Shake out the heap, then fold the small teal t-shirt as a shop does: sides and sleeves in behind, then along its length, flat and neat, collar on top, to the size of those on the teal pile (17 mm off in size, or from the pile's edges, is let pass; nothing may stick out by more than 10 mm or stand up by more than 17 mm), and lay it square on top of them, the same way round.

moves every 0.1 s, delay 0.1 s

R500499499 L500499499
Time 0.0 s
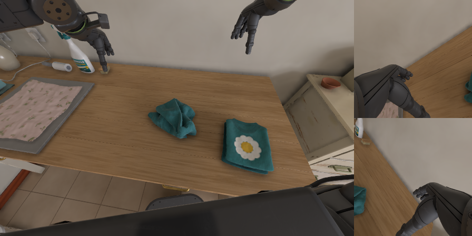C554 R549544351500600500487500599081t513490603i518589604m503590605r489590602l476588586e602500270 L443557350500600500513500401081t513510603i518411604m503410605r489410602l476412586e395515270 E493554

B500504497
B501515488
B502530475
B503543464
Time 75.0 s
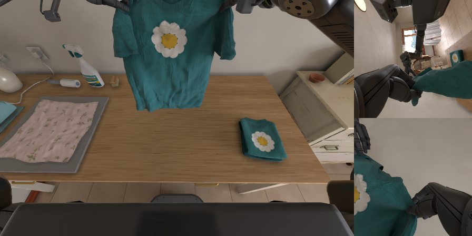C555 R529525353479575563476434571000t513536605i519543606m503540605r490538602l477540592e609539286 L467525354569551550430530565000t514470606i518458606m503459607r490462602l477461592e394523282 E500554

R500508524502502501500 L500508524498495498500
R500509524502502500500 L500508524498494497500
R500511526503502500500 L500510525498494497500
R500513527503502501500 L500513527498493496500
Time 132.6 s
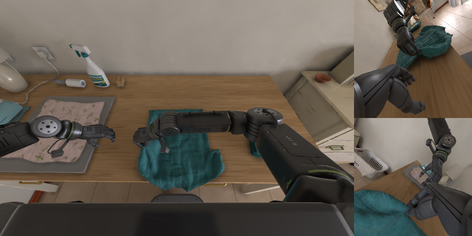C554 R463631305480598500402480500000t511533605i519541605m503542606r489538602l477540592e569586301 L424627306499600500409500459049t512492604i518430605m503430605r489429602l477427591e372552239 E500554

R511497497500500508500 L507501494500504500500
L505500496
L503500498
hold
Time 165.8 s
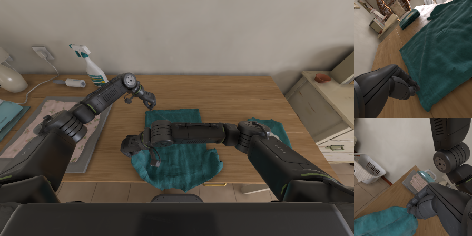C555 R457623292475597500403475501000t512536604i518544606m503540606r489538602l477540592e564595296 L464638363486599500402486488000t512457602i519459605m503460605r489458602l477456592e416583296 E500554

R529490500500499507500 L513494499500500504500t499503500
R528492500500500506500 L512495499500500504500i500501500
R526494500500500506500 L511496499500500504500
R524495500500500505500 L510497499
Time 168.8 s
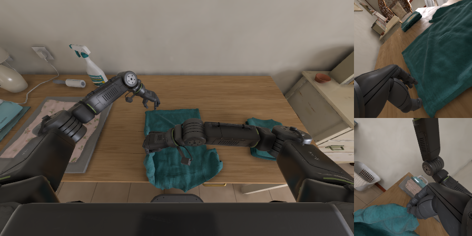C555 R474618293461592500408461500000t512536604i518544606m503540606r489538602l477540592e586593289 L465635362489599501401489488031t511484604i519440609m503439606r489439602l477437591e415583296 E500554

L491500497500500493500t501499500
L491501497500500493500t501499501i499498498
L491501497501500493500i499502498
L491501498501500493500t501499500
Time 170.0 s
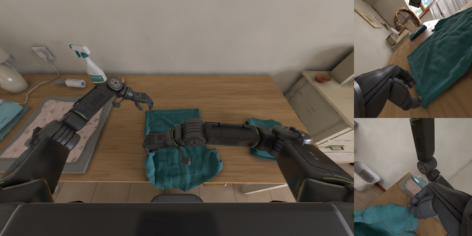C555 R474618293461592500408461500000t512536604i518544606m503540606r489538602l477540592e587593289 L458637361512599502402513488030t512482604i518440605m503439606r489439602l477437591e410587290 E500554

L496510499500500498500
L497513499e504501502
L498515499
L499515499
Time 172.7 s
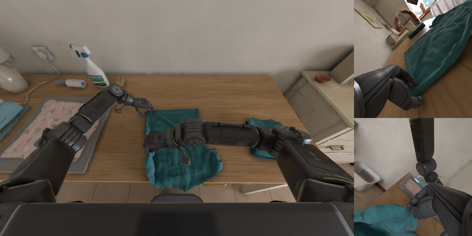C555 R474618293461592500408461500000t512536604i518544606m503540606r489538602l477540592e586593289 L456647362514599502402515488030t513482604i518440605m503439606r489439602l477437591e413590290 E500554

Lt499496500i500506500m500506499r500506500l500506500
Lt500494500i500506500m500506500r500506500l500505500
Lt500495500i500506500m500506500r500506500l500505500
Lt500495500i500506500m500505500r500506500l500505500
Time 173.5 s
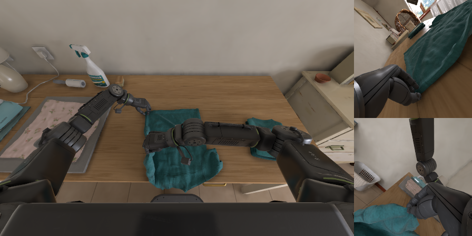C555 R474618293461592500408461500000t512536604i518544606m503540606r489538602l477540592e586593289 L456647362515599502402515488006t513472605i518454606m503454606r489455603l477450591e413590290 E500554

L501501499t500494499i500506498m500506499r500506499l500504500
L501502499t500493499m500505499l500504500
Lt500493499i500502499l500504500
Ll500504500
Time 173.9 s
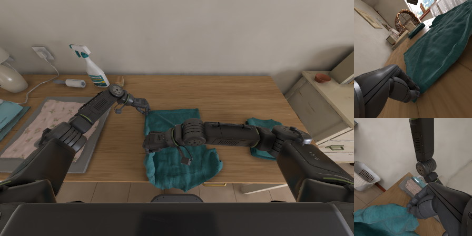C554 R474618293461592500408461500000t512536604i518544606m503540606r489538602l477540592e586593289 L456647361515599502402515488000t513468605i518461604m503460606r489461602l477455591e413590290 E500554

Lt500491499l500504500
Lt501488497i499504499m500503499
Lt503475489i498511495m501506497
Lt505462480i497518490m501509494
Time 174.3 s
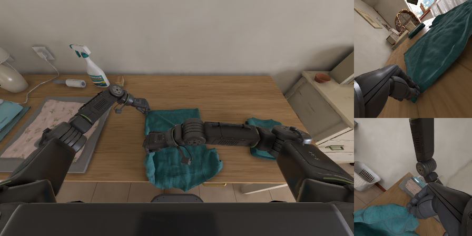C554 R474618294461592500408461500000t512536604i518544606m503540606r489538602l477540592e586593290 L456647362515599502402515488000t512467606i518460605m503462606r489462602l476460592e413590290 E500554

Lt507462477i496521488m501510494
Lt506466479i496521488
hold
hold
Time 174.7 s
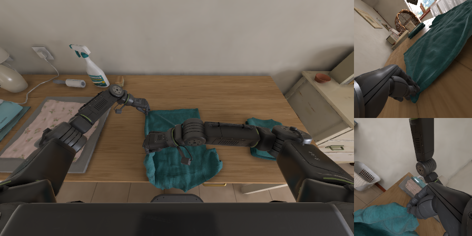C554 R474618293461592500408461500000t512536604i518544606m503540606r489538602l477540592e586593289 L456647362515599503402515488000t512458603i519461605m504462605r489462602l477460591e413590290 E500554

L502494499499500502500
L504487499499500505500
L507481499498500508500
L509479499498500510500m501510494
L512479499498500512500t506469480
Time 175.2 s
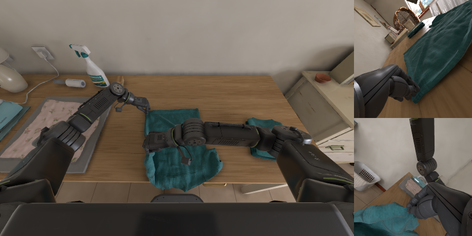C555 R474618293461592500408461500000t512536604i518544606m503540606r489538602l477540592e587593289 L457645361510599501401510488000t512458603i519460605m504462605r489462602l477460591e412589290 E500554

L515481499499500513500
L517484500499500512500t501506501i499498500m500496500r500496500l500498500
L517487500499500512500m500495500l500496500
L516491500499500510500
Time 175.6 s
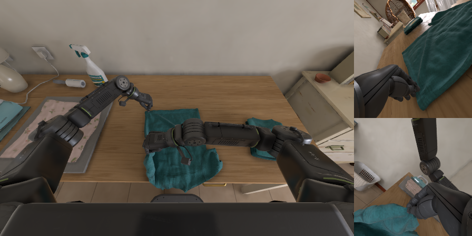C555 R474618293461592500408461500000t512536604i518544606m503540606r489538602l477540592e586593289 L460639361498600500401498488000t512456603i519460605m503463605r489462602l477460591e413585293 E500554

L513494500499500509500t502489495i498510496m500501499
L509497500t502486493i499512496m500502499
Lt501495497i500507498m500500501
Lt500505501i500501500m500498501
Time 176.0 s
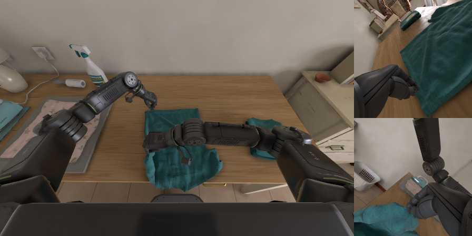C555 R474618293461592500408461500000t512536604i518544606m503540606r489538602l477540592e586593289 L465636362487599498402486488000t512457602i518457606m503461604r489458602l476457591e416582296 E500554

Lt499507501i499499500
Lt499505501
Lt499502500
hold
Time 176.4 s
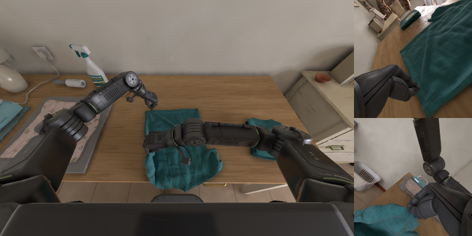C555 R474618293461592500408461500000t512536604i518544606m503540606r489538602l477540592e586593289 L465636362485599498402485488000t512460602i519459605m503461604r489458602l476457591e416582296 E500554

Li501500500
L499498498t499503500i501499501m499497502r500499501l500499500
L496496496500501498500t498512501i502491502m499490502r500491502l499492502
L491494493501501495500t498525502i502480503m498477503r499480501l498483502
L487493490501501492500t498531502i501475502m498472503r500477500l500477500
L485493488501501491500i500484500m500483500r501486499
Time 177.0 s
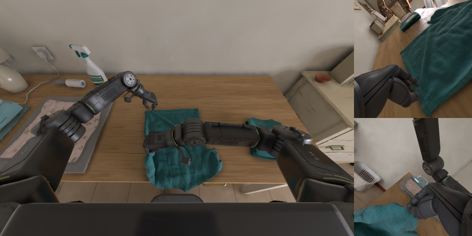C555 R474618293461592500408461500000t512536604i518544606m503540606r489538602l477540592e586593289 L464635361487599498401487489008t511470603i521449607m502450606r489449603l475448593e414582295 E500554

L483493487501501490500i499490498m501491498r501491499
L483493486501501489500t501503500i498495498l501496499
L482494485501501488500i497497499
L482495483501501487500i498500499m501500500
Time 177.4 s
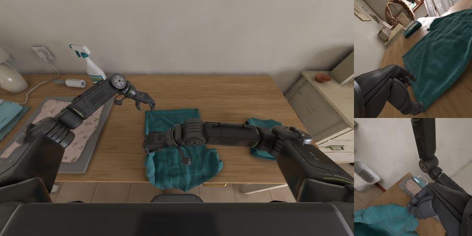C555 R474618293461592500408461500000t512536604i518544606m503540606r489538602l477540592e586593289 L459633357500600500401500490047t511491603i520431606m502432605r489432602l476431592e407584290 E500554

L482495482501502486500t501499500m501500500
L484496481501502485500t501499501
L487497479501502484500e483505479
L490499478501502484500t501499501i499500500
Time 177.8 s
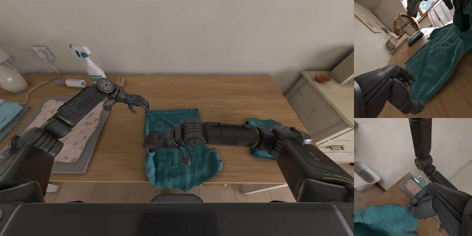C555 R474618293461592500408461500000t512536604i518544606m503540606r489538602l477540592e587593289 L454632352514599501401514492046t511491604i519431606m503432605r489431602l476430592e400586283 E500554

L493500476501501484500
L496503474501501484500
L498506470501500483500
L498510468501500483500
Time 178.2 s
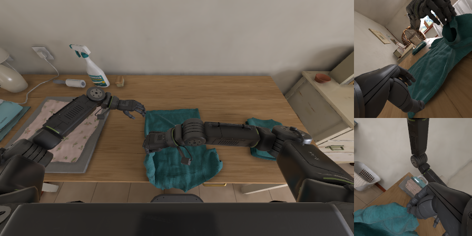C555 R474618293461592500408461500000t512536604i518544606m503540606r489538602l477540592e587593289 L451632343535594502406535494046t512490605i518431606m503431605r489431602l476430592e395589275 E500554

L498512468501500483500
L498514470501500484500
L499516475501500484500
L501517480501500485500
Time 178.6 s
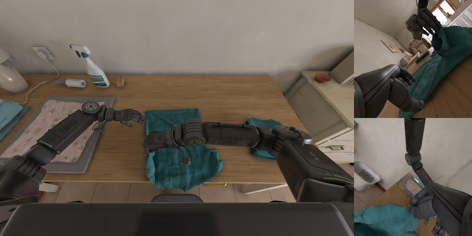C554 R474618293461592500408461500000t512536604i518544606m503540606r489538602l477540592e587593289 L451636333552585504415552494046t512490605i518431606m503431605r489431602l476430592e392593265 E500554

L505518487501500488500
L511517492500500491500
L521513496
L528508498e511509505
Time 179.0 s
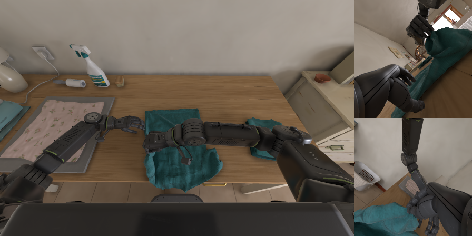C554 R474618293461592500408461500000t512536604i518544606m503540606r489538602l477540592e587593290 L453642329563577504423564495046t512490605i518431606m503431605r489431602l476430592e395599260 E500554

L531503499e509506506
L530500499e508505506
L527499499e508505505
L522499499501500500500e507505504
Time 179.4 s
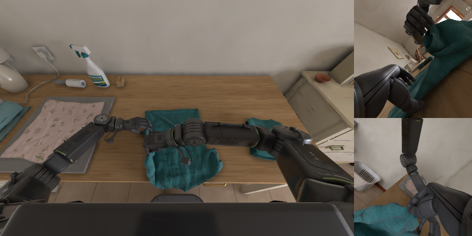C555 R474618293461592500408461500000t512536604i518544606m503540606r489538602l477540592e587593289 L463643329564577504424564494046t512490605i518431606m503431605r489431602l476430592e398602261 E500554

L514499499
hold
hold
hold
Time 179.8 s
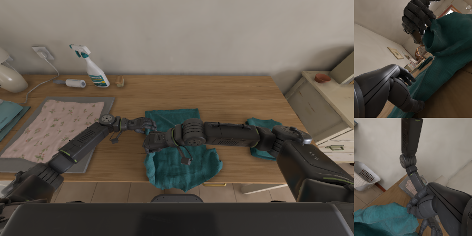C555 R474618293461592500408461500000t512536604i518544606m503540606r489538602l477540592e587593289 L467643329564577505424564495046t512490605i518431606m503431605r489431602l476430592e399603262 E500554

hold
L500499502t500498500i500502500m500502500r500502500l500502500
L500499505t500492500i500508500m500508500r500508500l500508500
L499499508t500492500i500509500m500509500r500509500
L499500510t501490498i500505499m500503499r500506500
L499500512t500499500i500502500m500502500
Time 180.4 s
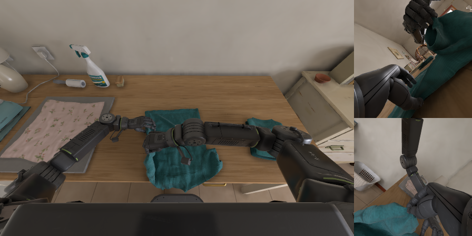C554 R474618293461592500408461500000t512536604i518544606m503540606r489538602l477540592e587593289 L467643331564576504424564495031t512483605i518439606m503439605r489439602l476437592e400603263 E500554

L499500513t500497500i500504500m500504500r500503500l501504500
L499499515t500495500i500504500m500502500r500504500l501505500
L498500516t502479494i500511497m500506498r500505500l500506500
L498499517t500499500i500502500m500501500r500502500l500502500
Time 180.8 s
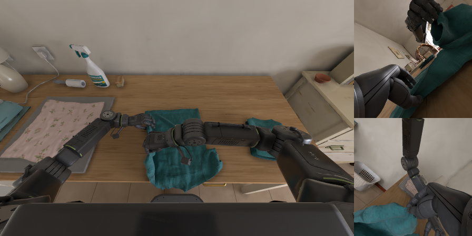C555 R474618293461592500408461500000t512536604i518544606m503540606r489538602l477540592e587593289 L466643336564576504424564495021t513477604i518444605m503442605r489443602l477442592e403603267 E500554

L498500518t501492498i500505499m500504500r500505500l500504500
L498499519t499510502i500496501m500499501r500498500l500498500
L498499519t499507502i500496501
L498499519
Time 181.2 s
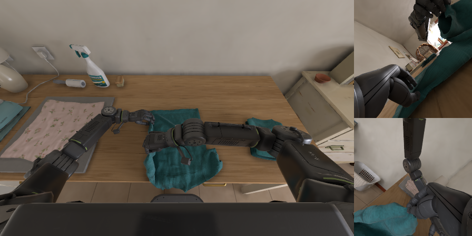C555 R474618293461592500408461500000t512536604i518544606m503540606r489538602l477540592e587593289 L466643342564576504424565495015t513473603i518446605m503444605r489445602l477443592e407603272 E500554

L498499520
L498500519
L498500519
L498500518
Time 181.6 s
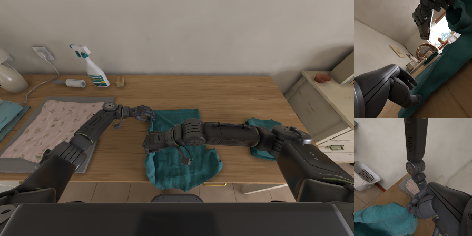C555 R474618293461592500408461500000t512536604i518544606m503540606r489538602l477540592e587593289 L465643348564576504424565495022t512478605i518444605m503443605r489443602l477442592e412601279 E500554

L499499518
L499499516
L500500514500500500500e518485525
L503500511499501499500e518479527
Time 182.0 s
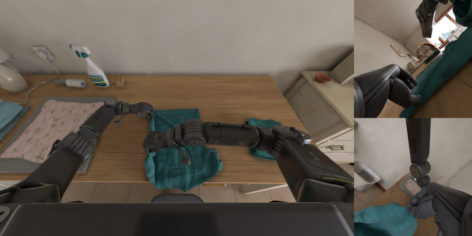C555 R474618293461592500408461500000t512536604i518544606m503540606r489538602l477540592e586593289 L464644355565576504424565495022t512478605i518443605m503443605r489443602l477442592e418599286 E500554

L500499511500500500500e516474528
L498498510e515476524
L495497509501498502500e512481518
Le508489510
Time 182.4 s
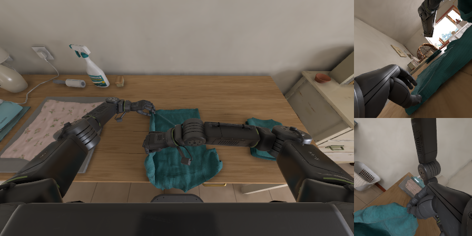C555 R474618293461592500408461500000t512536604i518544606m503540606r489538602l477540592e586593289 L464644359565576504424565495022t512478605i518443605m503443605r489443602l477442592e423591294 E500554

hold
hold
L501499498
hold
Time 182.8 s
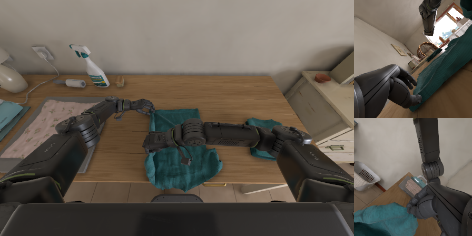C555 R474618293461592500408461500000t512536604i518544606m503540606r489538602l477540592e586593289 L463644360564577505424564494022t512478605i518443605m503443605r489443602l477442592e424589296 E500554

hold
hold
L501500499500500503500
L501500500500500507500
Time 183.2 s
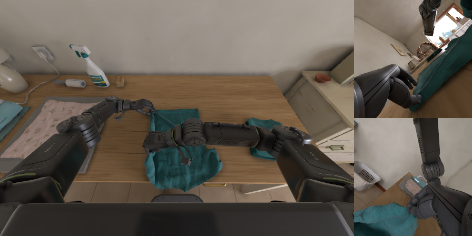C555 R474618293461592500408461500000t512536604i518544606m503540606r489538602l477540592e586593289 L463644360564577505424564494022t512478605i518443605m503443605r489443602l477442592e425589297 E500554

L501501501499500511500
L501501500499499515500e477494495
L502500500499499517500
L502500500499498519500
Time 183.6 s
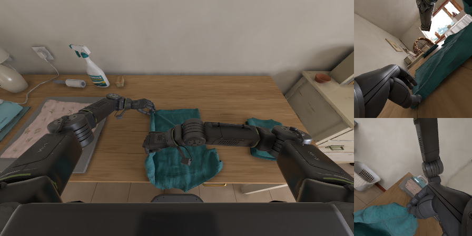C555 R474618293461592500408461500000t512536604i518544606m503540606r489538602l477540592e586593289 L463645361554584504416554493022t512478605i518443605m503443605r489443602l477442592e420587296 E500554

L502500501499498519500e485490498
L502501501499498520500
L503501501499498519500
L502500501499498518500
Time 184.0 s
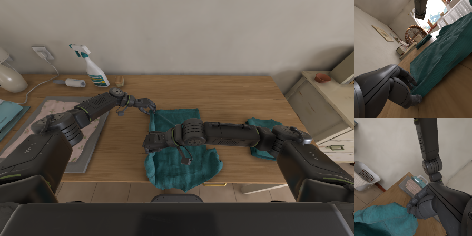C555 R474618293461592500408461500000t512536604i518544606m503540606r489538602l477540592e587593289 L463646362534594503406534491022t512478605i518443605m503443605r489443602l477442592e414583294 E500554

L503501500499499515500
L502500500499499512500
hold
hold
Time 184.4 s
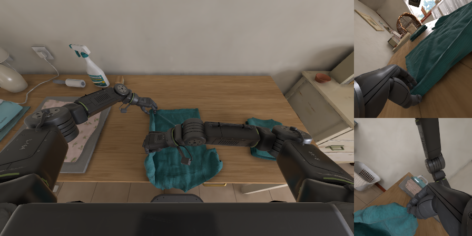C555 R474618293461592500408461500000t512536604i518544606m503540606r489538602l477540592e586593289 L463646362518598502402519489022t512478605i518443605m503443605r489443602l477442592e412579296 E500554

L501499498500500501500
L500499498
hold
L500499499
Lt500493500i500506500m500505500r500506500l500505500
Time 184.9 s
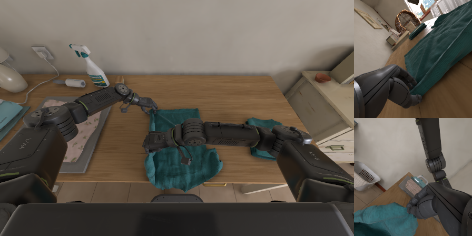C555 R474618293461592500408461500000t512536604i518544606m503540606r489538602l477540592e586593289 L463646362515599502402515489022t512478605i518443605m503443605r489443602l477442592e412578296 E500554

hold
Lt500493500i500506500m500505500r500506500l500505500
Lt500494500i500506500m500505500r500506500l500505500
Lt500494500i500506500m500505500r500506500l500505500
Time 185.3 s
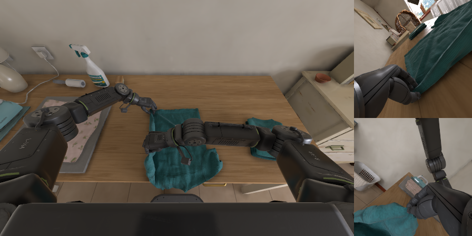C555 R474618293461592500408461500000t512536604i518544606m503540606r489538602l477540592e586593289 L463646362515599502402516489009t512471605i518450606m503449605r489449603l476447592e412578296 E500554

Lt500494500i500507500m500505500r500506500l500506500
Lt500493500i500507499m500505500r500506499l501506500
Lt500491499i500508498m500506500r500506499l501506500
Lt500493498i499508497m500507499r500506500l500506500
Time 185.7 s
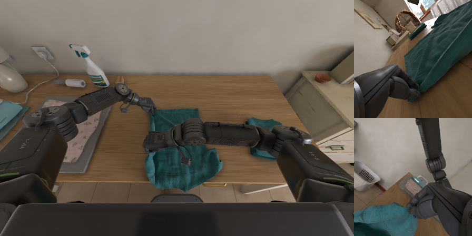C555 R474618293461592500408461500000t512536604i518544606m503540606r489538602l477540592e586593289 L463646362515599502402516489002t512468606i518454607m503453606r489457602l477455592e412578296 E500554

Lt500495499i499504499m501508499l500505500
Lt501484495i499508497m501505497
Lt503469488i498515494m501507495
Lt506457478i497522489m501511493
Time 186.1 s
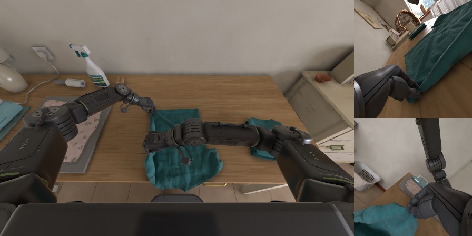C555 R474618293461592500408461500000t512536604i518544606m503540606r489538602l477540592e586593289 L463646362515599502402516489000t512468606i518455606m503455607r489462603l477460592e412578296 E500554

Lt506455475i497525488m501513493
hold
Lt506457475
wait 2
R504500499500500501500 L501497499500500502500
R507500499500500502500 L502495499499500503500
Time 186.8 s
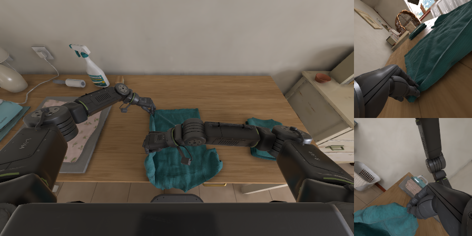C555 R474618293461592500408461500000t512536604i518544606m503540606r489538602l477540592e586593289 L463646362515599502402516489000t513466606i518454607m505454607r489462603l477460592e412578296 E500554

R510500499500500503500 L503493499499500504500
R511500499500500503500 L504492499499500505500
R512501499500500504500 L505491499500500505500
R514502499500500504500 L505490499500500506500
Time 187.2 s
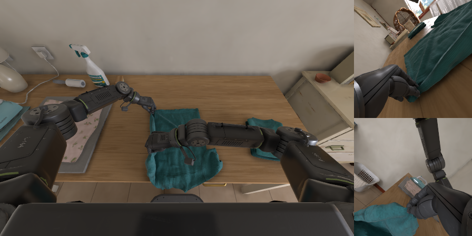C555 R477618293459591500409459500000t512536604i518544606m503540606r489538602l477540592e590592288 L464645362512599501401512489000t513466606i518454607m505454607r489462603l477460592e412576297 E500554

R515502499500500505500 L505491499499499506500
R516503499500500505500 L505491499499499507500
R516504499500499505500e518488494 L506492499499500507500
R516505499500499505500e517486495 L507492499499500508500
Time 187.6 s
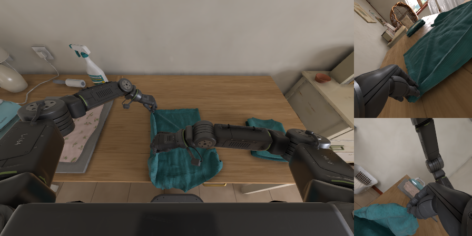C555 R481618293454589500411454500000t512536604i518544606m503540606r489538602l477540592e595591285 L465642362505600500401505488000t513466606i518454606m505454607r489462603l477460592e412573298 E500554

R517506500500500505500 L508494499499501508500
R517508500500500505500 L509494500499501509500
R518510499500500505500 L509495499499501509500
R517511499500500506500 L509495499499501509500
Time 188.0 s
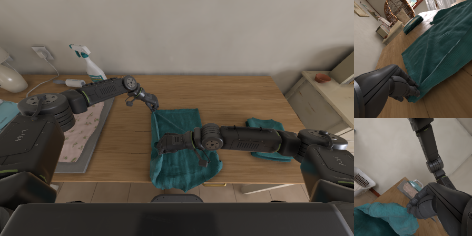C555 R487621294449586500414449500000t512536604i518544606m503540606r489538602l477540592e601587282 L467640362495600499401495489000t513466606i518454606m505454607r489462603l477460592e415569301 E500554

R517512499500500506500 L510496499499501509500
R516513499500501505500 L510496500499500509500
R516514499500500505500 L511496499499500509500
R515514499500500506500 L510497499499500509500
